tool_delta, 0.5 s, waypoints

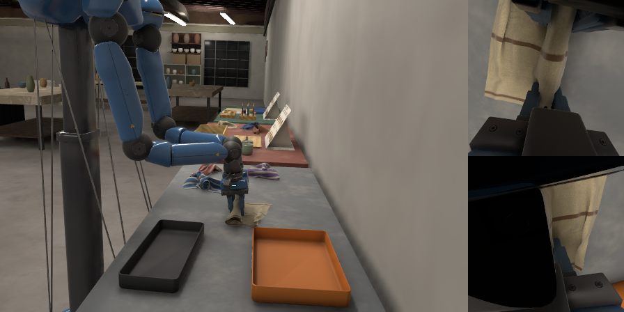R 29 519 1370, 13 99 -1, 99 -13 -6, 28. L 34 520 1482, 13 99 -1, -99 13 6, 26. Base. Camera 1342, 1 22 98, 100 -4 0

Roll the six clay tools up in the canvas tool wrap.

R499495492467500500499 L501503490533500500497 B500500500
